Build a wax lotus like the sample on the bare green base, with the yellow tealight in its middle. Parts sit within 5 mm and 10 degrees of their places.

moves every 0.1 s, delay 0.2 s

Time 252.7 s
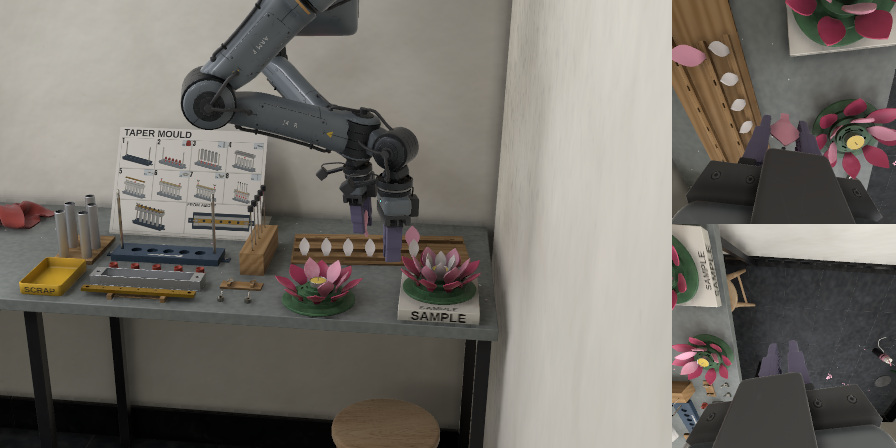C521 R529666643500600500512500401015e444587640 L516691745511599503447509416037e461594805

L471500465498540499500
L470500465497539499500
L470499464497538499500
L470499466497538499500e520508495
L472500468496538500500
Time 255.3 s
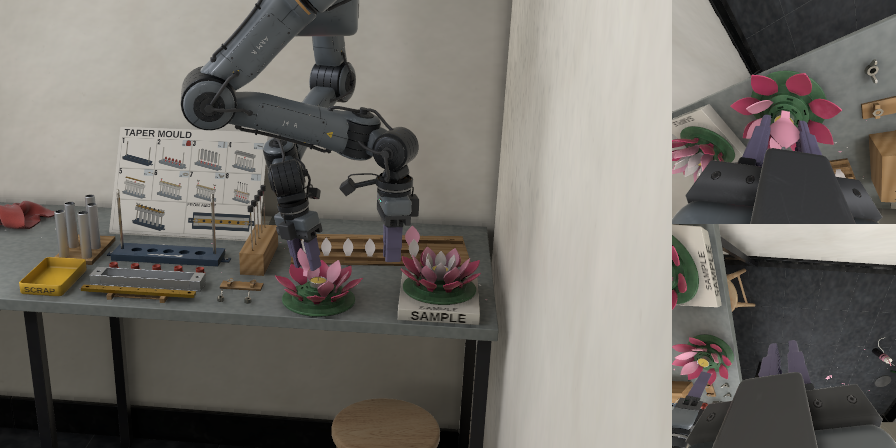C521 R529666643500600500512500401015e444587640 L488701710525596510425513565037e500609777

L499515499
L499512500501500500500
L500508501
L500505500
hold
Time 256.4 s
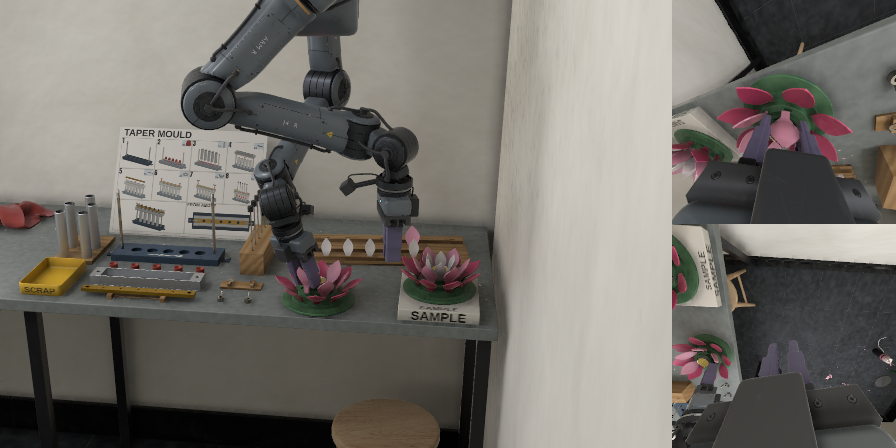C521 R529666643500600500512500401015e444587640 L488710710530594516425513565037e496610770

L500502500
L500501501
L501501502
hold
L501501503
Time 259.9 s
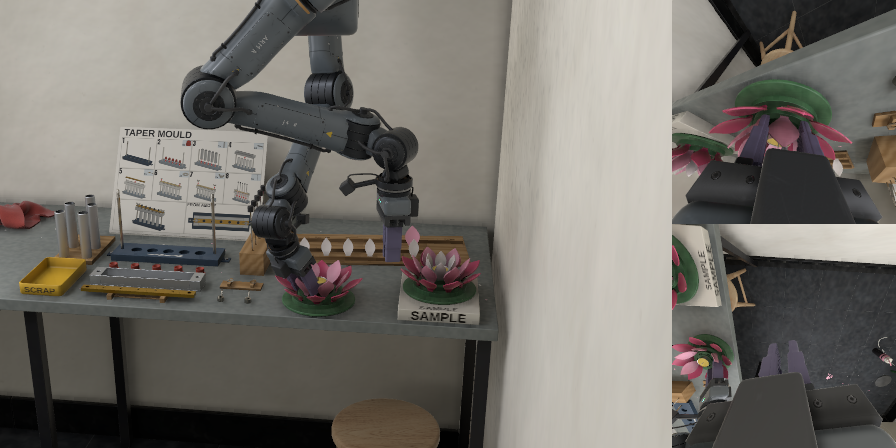C521 R529666643500600500512500401015e444587641 L488713709534587536425502566041e498610755

Le505498488
L499500500501500501500e503498488
L499494501e503499495
L500485500
L500476501
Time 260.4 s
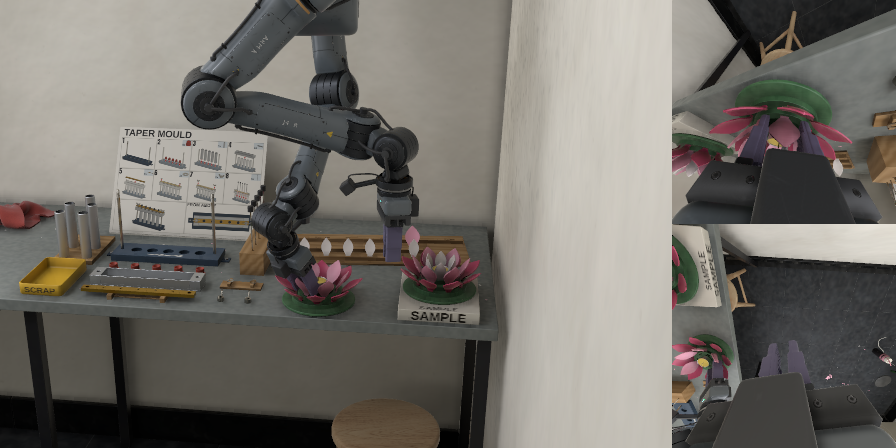C521 R529666643500600500512500401015e444587640 L487712709534587536425502566041e501609750

L501467502500499500500
L506468510499493501500
L514475522498484501500
L521485532497473501500
L523494537495465501500
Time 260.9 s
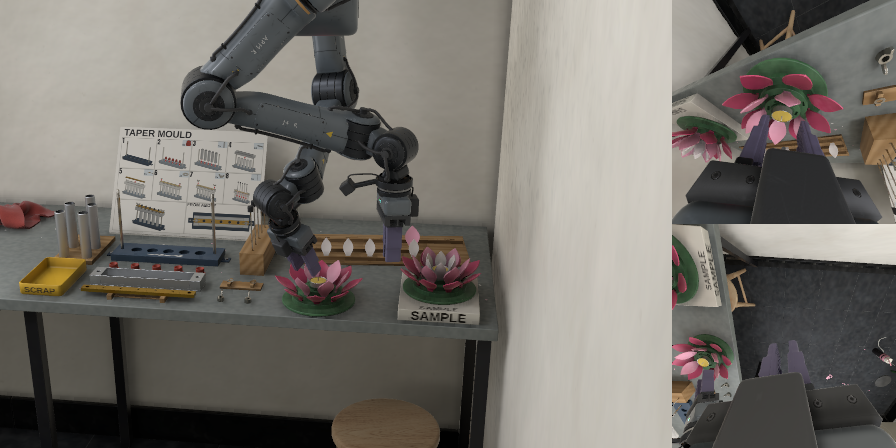C521 R529666643500600500512500401015e444587641 L489698712530588537420501560041e500610767

L522500538494461501500
L522501537494460501500
L523501536493460500500
L523501535493461499500
L525501534493461498500
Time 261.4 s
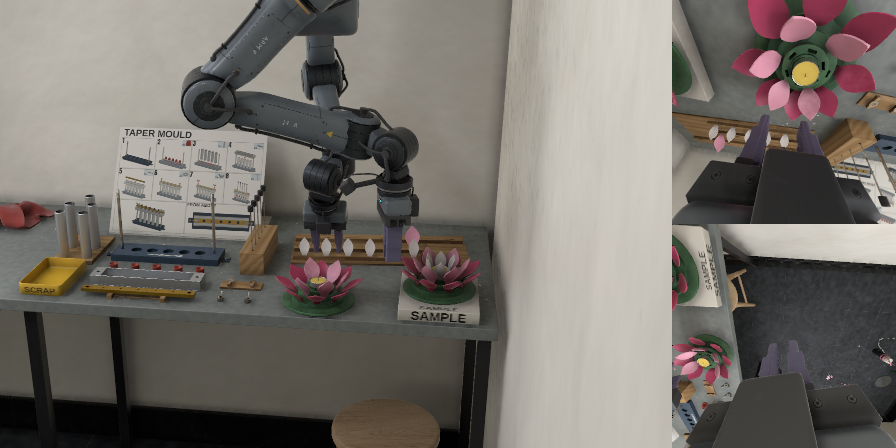C521 R529666643500600500512500401015e444587641 L501695732500593538400502495041e487606791

L525501532493461497500
L526500532494460497500
L528500532495459497500
L529501531496458497500
L530501532497456496500
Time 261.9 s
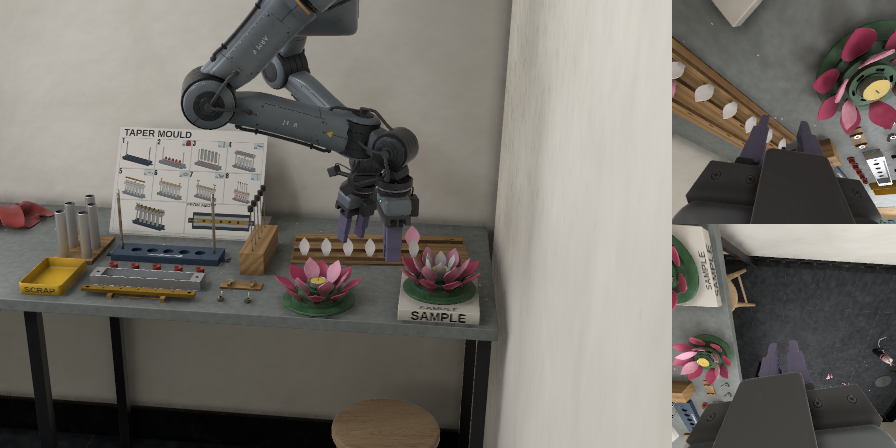C521 R529666643500600500512500401015e444587641 L514696750482597518431500427041e462602790

L530500532498454496500
L531500532499452496500
L533501531500451496500
L534500531502451496500e523508471
L534500531503451496500
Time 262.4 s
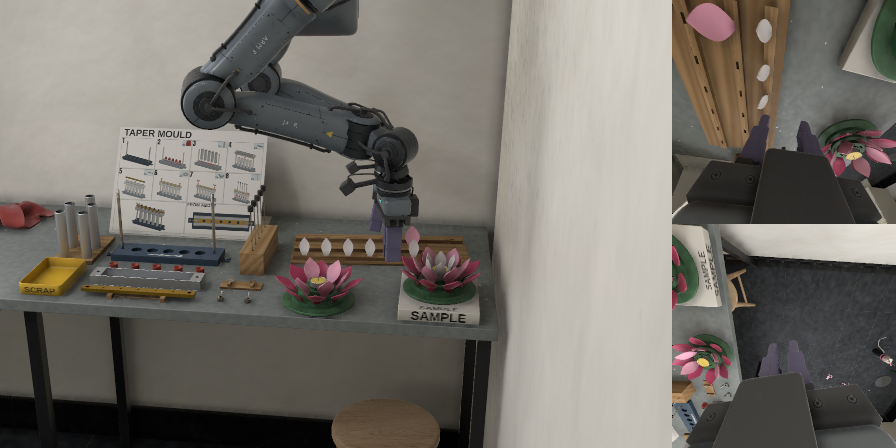C521 R529666643500600500512500401015e444587640 L530696768483598496512498401041e460606763

L534500531504451496500
L531502528505451497500
L527505525505452497500
L522508521505456498500
L516512515505463499500
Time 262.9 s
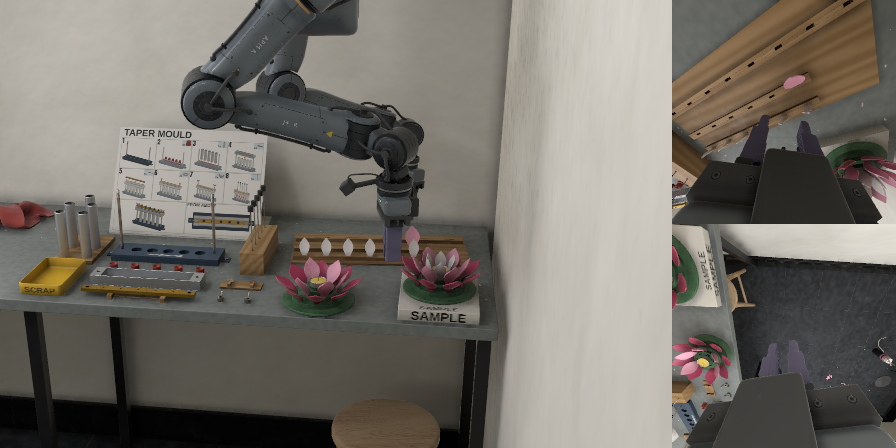C521 R529666643500600500512500401015e444587641 L547697786496600493587500451041e473609755

L510514508504475499500
L505514502502488499500
L502510499
L501505499
hold
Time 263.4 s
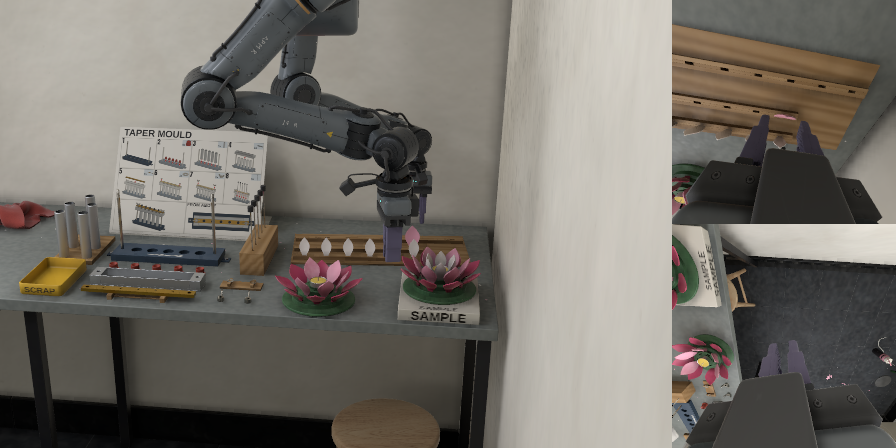C521 R529666643500600500512500401015e444587641 L552704792500600498600500498041e479610755

hold
hold
L501509500500500500505
L501517500
L501520500
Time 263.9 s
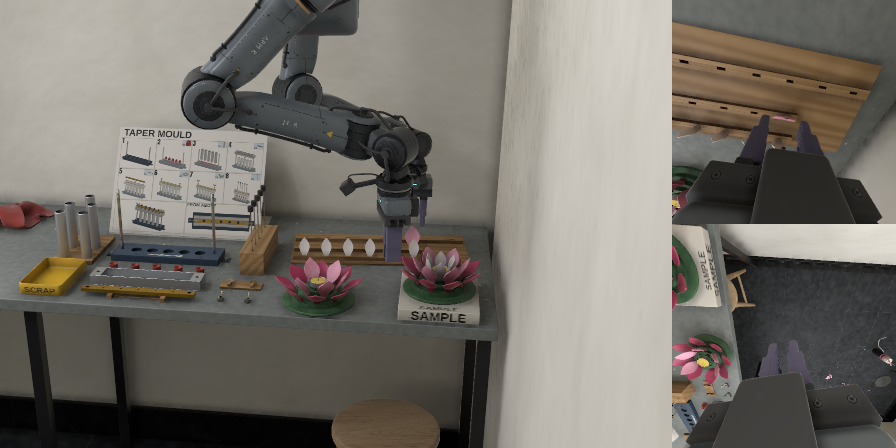C521 R529666643500600500512500401015e444587641 L552706791500600498600500498041e480610756

L501519499e507501509
L500515499e505501508
L500509500e504501503
L500505500e503500501
Le501500500
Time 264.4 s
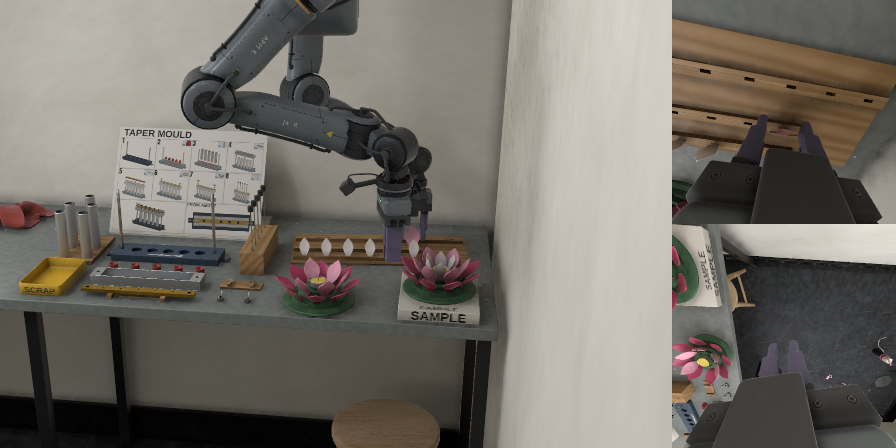C521 R529666643500600500512500401015e444587640 L553715791500600498600500498046e484610759

hold
hold
L500500500500500500487
L500500500
hold
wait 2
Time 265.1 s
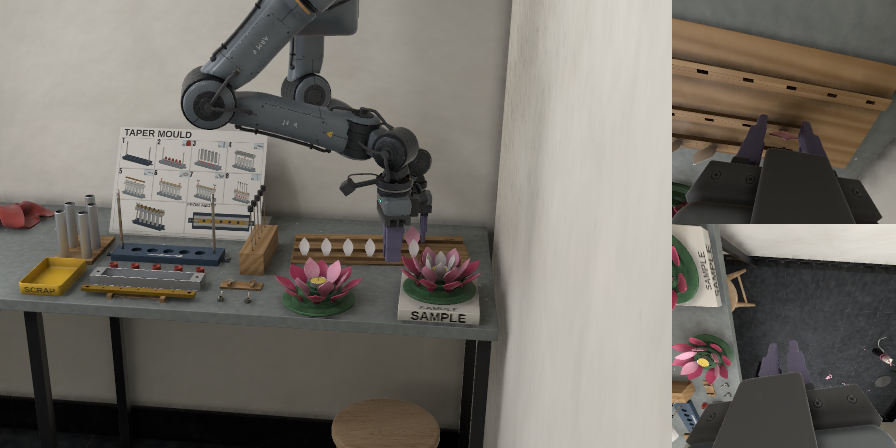C521 R529666643500600500512500401015e444587641 L552715791500600498600500498046e484610759

hold
L500498500
L500492500
L500484500
L500474500
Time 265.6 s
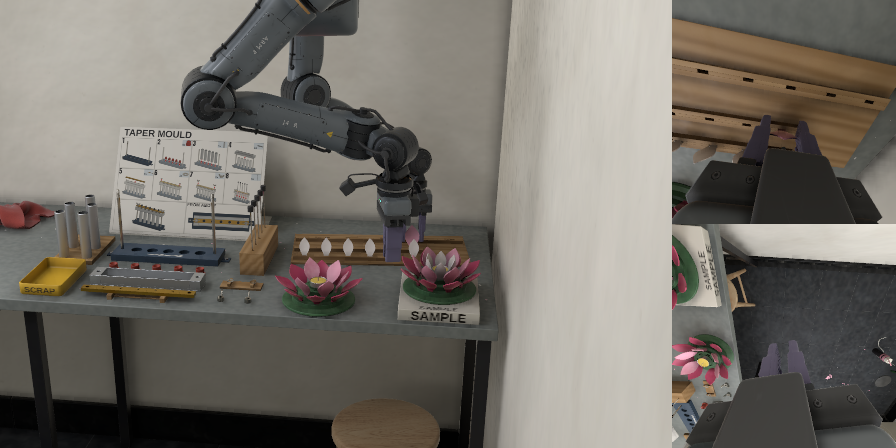C521 R529666643500600500512500401015e444587641 L553714791500600498600500498037e483610759

L500466499500501501500
L499465498501504501500
L498468497501509500500
L495472495501519501500
L492475491501527501500
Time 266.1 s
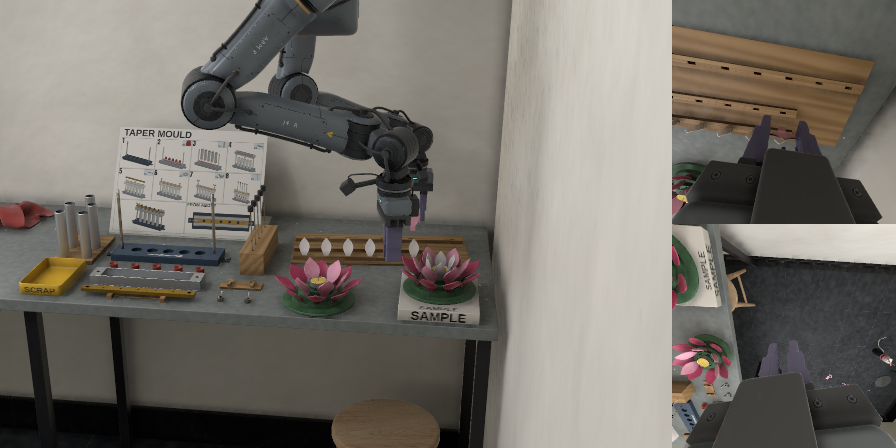C521 R529666643500600500512500401015e444587641 L552695790500600499599500487037e475609756

L488482486502531501500
L484489482502532501500
L482495481502532501500
L482499480501531500500
L483500479501531500500
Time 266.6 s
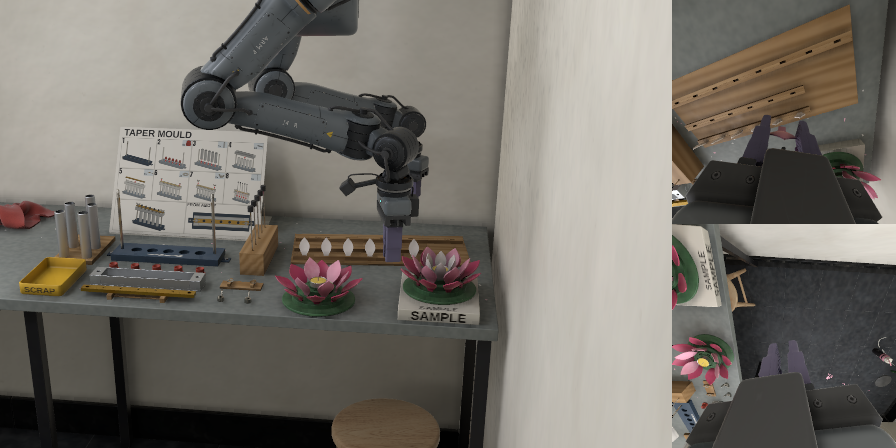C521 R529666643500600500512500401015e444587641 L545688783499600504579503438037e461606763

L482500479501531500500
L482500479501531500500
L482500479501531500500e488488538
L482500479501532499500e493487543
L482500480501532499500
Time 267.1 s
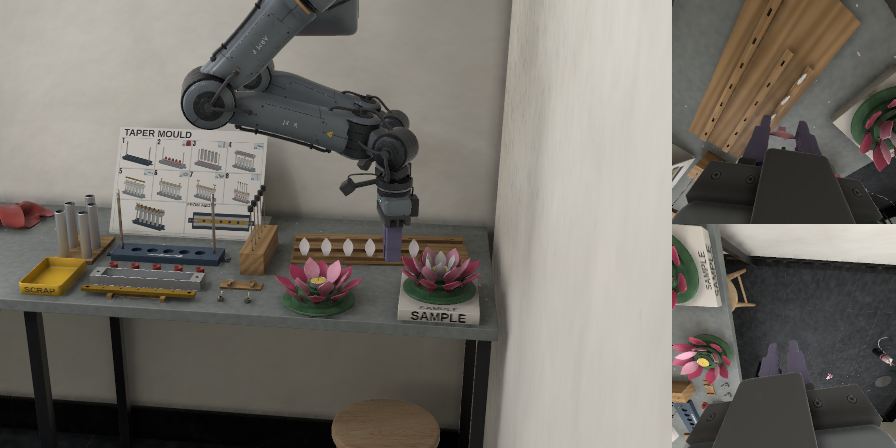C521 R529666643500600500512500401015e444587641 L535688771502600507530506405037e451600779

L482501478500532500500
L482500478500533500500
L481500479500534499500
L481500480499534499500
L481500479499535500500
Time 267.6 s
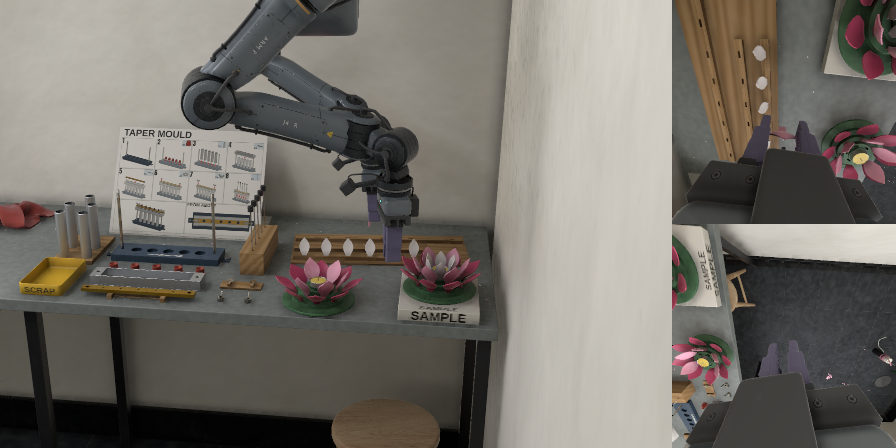C521 R529666643500600500512500401015e444587640 L525688760507600505468507406037e454593802

L480500478499536500500
L480500479499536499500
L480500480498537499500
L479500480498538499500
L479500479498538500500
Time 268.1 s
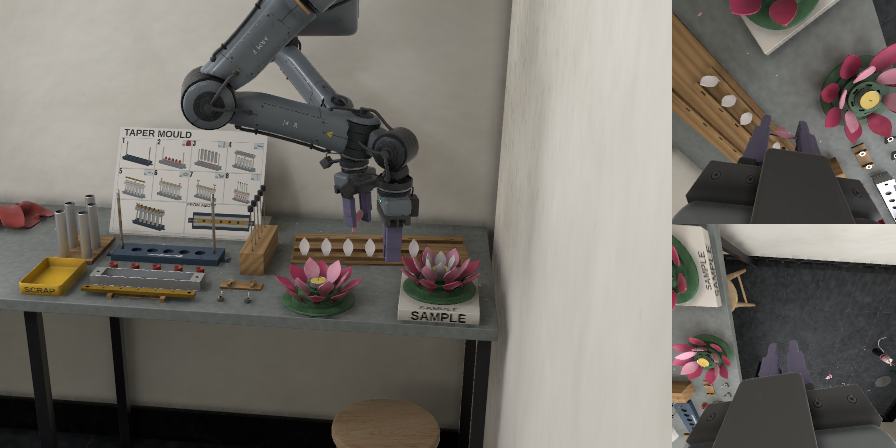C521 R529666643500600500512500401015e444587640 L514688748509600498415507448037e465589815

L479500479498538500500
L478499479497538500500
L478499481497539500500
L478500481497540500500
L478500480497540500500
